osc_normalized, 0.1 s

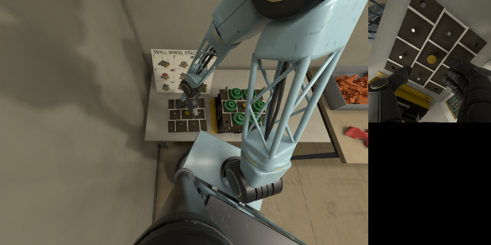R 327 361 96, -1 0 -100, 53 85 -1, 86, tips 0 -56 176, 30 53 178, 0 54 178, -30 53 178. Base. Camera -12 228 868, 29 15 -95, 45 -89 0

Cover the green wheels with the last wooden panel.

[-0.002, -0.002, -0.010, 0.000, 0.000, 0.000, -0.13, 0.000, 0.000, 0.000, 0.000, 0.000, 0.000, 0.000, 0.000, 0.000, 0.000, 0.000, 0.000, 0.000, 0.000, 0.000]
